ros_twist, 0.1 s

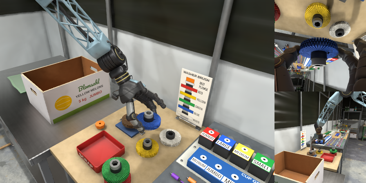R 795 110 162, 30 -51 -81, 86 51 1, 90, tips 0 -61 176, 30 96 176, 0 52 178, -30 95 176. Camera 441 -408 664, 44 74 -51, 86 -51 0

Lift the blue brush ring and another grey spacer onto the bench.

twist: {linear: {x: -0.019, y: -0.024, z: -0.221}, angular: {x: 0.00, y: 0.00, z: 0.00}}
gripper: {position: 0.075}
thumb: {thumb_x: 0.000, thumb_y: 0.000, thumb_z: 0.000}
index: {index_x: 0.000, index_y: 0.000, index_z: 0.000}
middle: {middle_x: 0.000, middle_y: 0.000, middle_z: 0.000}
ring: {ring_x: 0.000, ring_y: 0.000, ring_z: 0.000}
